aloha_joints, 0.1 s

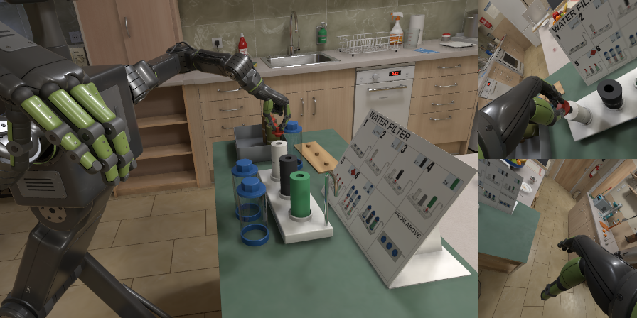R joints 38 111 7 117 112 -87 27, 308 -382 463, 0 0 -100, 100 0 0, 96, tips 15 -12 123, 21 106 124, 4 106 125, -13 107 122, -28 104 102. L joints 119 83 -119 124 59 -71 67, 435 379 216, 1 -1 -100, -94 -35 -1, 8, tips 15 -34 124, 24 -56 125, 6 -57 126, -10 -43 56, -22 -42 51. Torso joints 440. Base. Camera 543 -652 595, -21 88 -42, 98 19 -9
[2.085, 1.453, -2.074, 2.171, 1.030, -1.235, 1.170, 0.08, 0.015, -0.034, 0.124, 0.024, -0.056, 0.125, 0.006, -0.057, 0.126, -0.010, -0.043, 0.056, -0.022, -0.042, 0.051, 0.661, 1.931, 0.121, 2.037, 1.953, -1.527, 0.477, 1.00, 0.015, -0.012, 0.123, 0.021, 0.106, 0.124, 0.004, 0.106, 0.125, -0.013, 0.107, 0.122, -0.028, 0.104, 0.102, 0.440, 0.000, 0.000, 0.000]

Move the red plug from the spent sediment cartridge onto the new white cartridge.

[2.078, 1.452, -2.077, 2.168, 1.023, -1.227, 1.174, 0.00, 0.015, -0.043, 0.121, 0.023, -0.052, 0.124, 0.006, -0.051, 0.123, -0.010, -0.043, 0.056, -0.021, -0.041, 0.051, 0.660, 1.931, 0.121, 2.037, 1.953, -1.527, 0.477, 1.00, 0.015, -0.012, 0.123, 0.021, 0.106, 0.124, 0.004, 0.106, 0.125, -0.013, 0.107, 0.122, -0.028, 0.104, 0.102, 0.440, 0.000, 0.000, 0.000]
